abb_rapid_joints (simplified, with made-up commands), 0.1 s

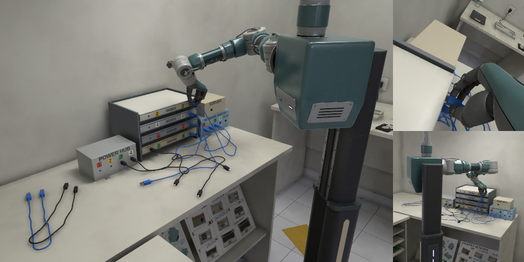R joints 78 97 -95 103 -120 102 -25, 292 -601 206, 11 -17 -98, -80 -59 1, 9, tips 14 34 124, 24 58 125, 7 59 124, -10 43 56, -22 42 51. Torso joints 824. Base. Camera 427 785 639, -10 -92 -38, -99 11 -1
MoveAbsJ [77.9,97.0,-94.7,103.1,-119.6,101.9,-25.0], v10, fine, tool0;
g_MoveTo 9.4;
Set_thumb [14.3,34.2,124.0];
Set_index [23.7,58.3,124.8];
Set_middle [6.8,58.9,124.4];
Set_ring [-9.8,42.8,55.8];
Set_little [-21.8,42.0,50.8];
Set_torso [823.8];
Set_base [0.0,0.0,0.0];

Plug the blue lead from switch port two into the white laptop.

MoveAbsJ [77.9,96.8,-94.6,102.7,-119.7,101.7,-25.2], v20, fine, tool0;
g_MoveTo 0.0;
Set_thumb [20.3,65.6,108.5];
Set_index [21.2,43.3,118.3];
Set_middle [5.4,44.0,116.4];
Set_ring [-10.0,42.4,55.9];
Set_little [-21.4,41.7,50.9];
Set_base [0.1,-0.1,0.0];
